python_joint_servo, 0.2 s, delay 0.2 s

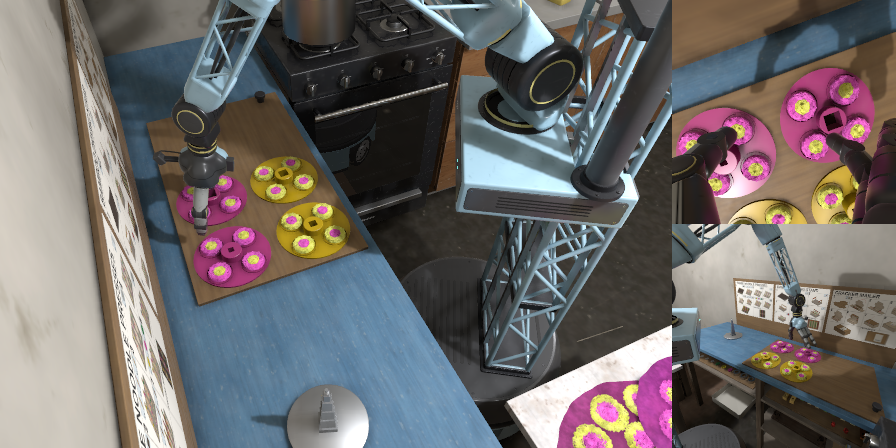R joints -27 46 -17 107 23 21 75, 727 141 91, 16 -3 -99, 15 -99 6, 114, tips 0 -72 176, 30 120 161, 0 65 178, -30 124 157. Torso joints 585. Base. Camera 294 915 947, 11 -66 -75, -99 -15 -1
arm.servo_j([-0.470, 0.807, -0.303, 1.864, 0.407, 0.372, 1.315])
arm.gripper.move(0.114)
arm.move_thumb(0.000, -0.072, 0.176)
arm.move_index(0.030, 0.120, 0.161)
arm.move_middle(0.000, 0.065, 0.178)
arm.move_ring(-0.030, 0.124, 0.157)
torso.move(0.585)
base.move(0.000, 0.000, 0.000)

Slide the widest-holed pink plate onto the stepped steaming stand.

arm.servo_j([-0.209, 0.773, -0.103, 1.928, 0.538, 0.214, 0.833])
arm.gripper.move(0.086)
arm.move_thumb(0.000, -0.060, 0.176)
arm.move_index(0.030, 0.124, 0.157)
arm.move_middle(0.000, 0.047, 0.178)
